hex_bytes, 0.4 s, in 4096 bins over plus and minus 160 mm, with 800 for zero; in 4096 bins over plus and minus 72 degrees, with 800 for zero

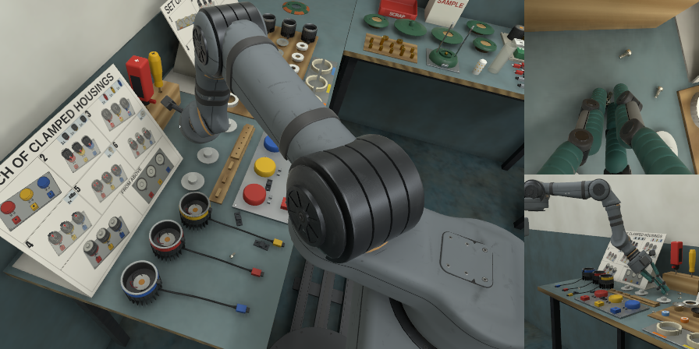R -130 702 714, -24 74 62, -26 -67 70, 11. Base. Camera 1521, 8 78 62, 99 -10 0

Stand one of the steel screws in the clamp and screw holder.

7F98F26D780E84163AF03800800800
